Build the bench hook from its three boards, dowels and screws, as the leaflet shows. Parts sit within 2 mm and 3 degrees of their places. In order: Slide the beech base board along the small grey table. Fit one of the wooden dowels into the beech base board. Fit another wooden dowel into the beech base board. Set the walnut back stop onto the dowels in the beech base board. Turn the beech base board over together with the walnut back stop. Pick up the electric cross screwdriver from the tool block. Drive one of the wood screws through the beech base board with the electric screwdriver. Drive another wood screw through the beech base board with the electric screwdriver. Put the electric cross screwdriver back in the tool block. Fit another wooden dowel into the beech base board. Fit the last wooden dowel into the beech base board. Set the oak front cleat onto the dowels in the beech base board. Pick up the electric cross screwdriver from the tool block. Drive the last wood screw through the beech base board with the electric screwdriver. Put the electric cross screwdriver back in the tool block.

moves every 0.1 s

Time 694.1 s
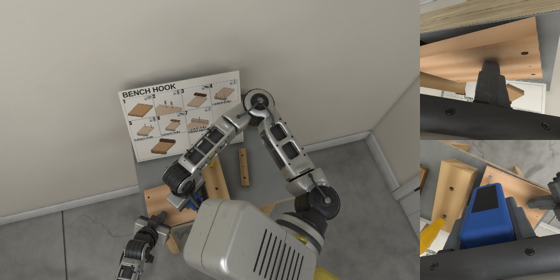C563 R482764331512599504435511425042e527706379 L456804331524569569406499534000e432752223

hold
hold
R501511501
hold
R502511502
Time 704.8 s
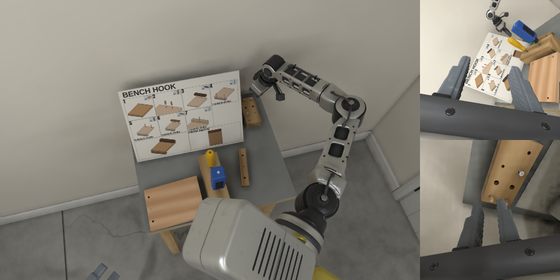C563 R541788444487598514427500432019e596720382 L434732276558500581528594480052e447738175

hold
hold
hold
R498500500
hold
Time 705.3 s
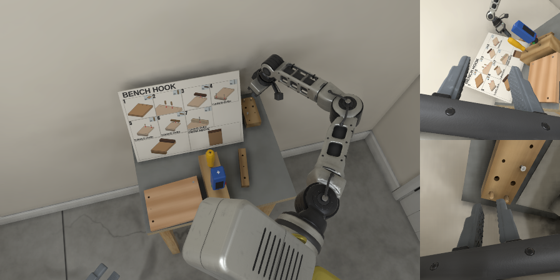C563 R541788444487598515427500432019e594720383 L434732276558500581528594480052e447738175

hold
R498500500
hold
hold
hold
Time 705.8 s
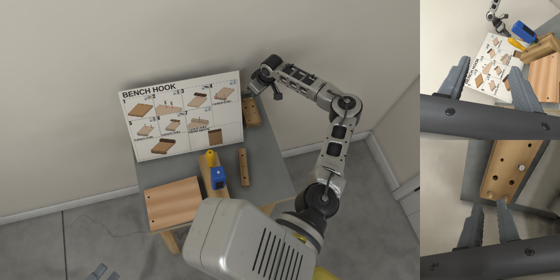C563 R540788444487598515427500432019e594720383 L434732276558500581528594480052e447738175

R496518506
R491534511
R491535510
R495526506
R498514502
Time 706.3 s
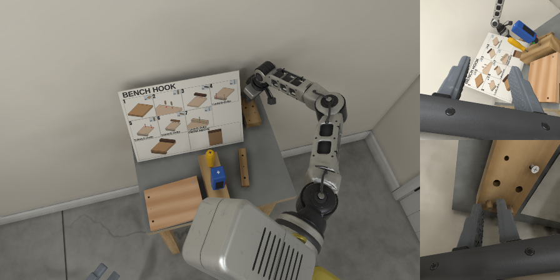C563 R537803448487598514427500432019e585723387 L434732276558500581528594480052e447738175

hold
R500500500
R500499500500500500481
hold
R500500500
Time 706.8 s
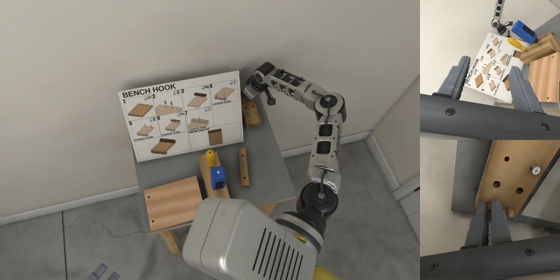C563 R537803448487598514427500432006e585723387 L434732276558500581528594480052e447738175

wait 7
R501500500
hold
R501500500
hold
hold
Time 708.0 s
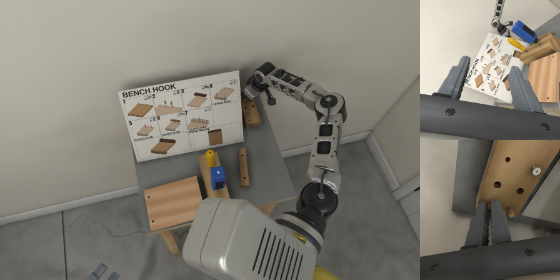C563 R537803448487598514427500432006e585723387 L434732276558500581528594480052e447738175

hold
hold
R501483500
R502465498
R505459489500498499500
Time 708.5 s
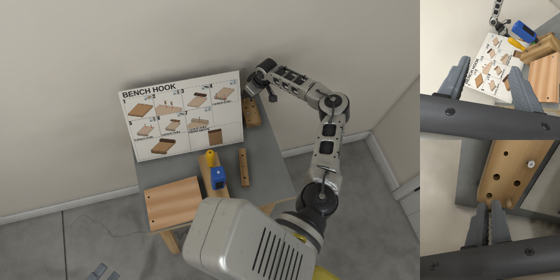C563 R537796448486598515427500432006e588721386 L434732276558500581528594480052e447738175

R508463479499496499500
R512472466497494498500
R513481455496491496500
R508486453496489496500
R501487455496490496500
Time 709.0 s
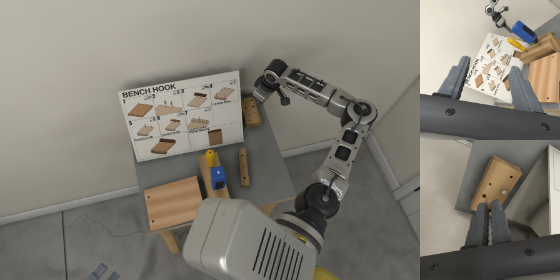C563 R543781429490599509437501423006e604720378 L434732276558500581528594480052e447738175

R490490459496492496500
R479491463497495497500
R468493467498496497500
R460494471498497497500
R456494473497497498500e468491517 Le500501500
